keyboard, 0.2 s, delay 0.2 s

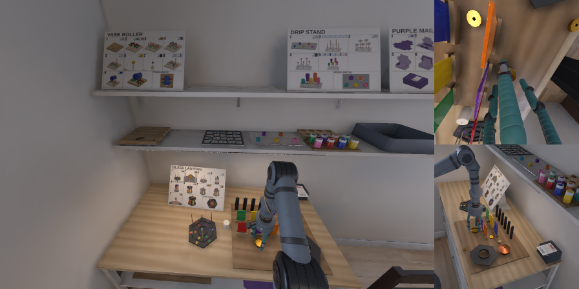R 246 871 476, 0 100 -2, 82 -1 -58, 67. Base. Camera 918, 0 47 88, 100 0 0

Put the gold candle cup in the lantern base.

> f3
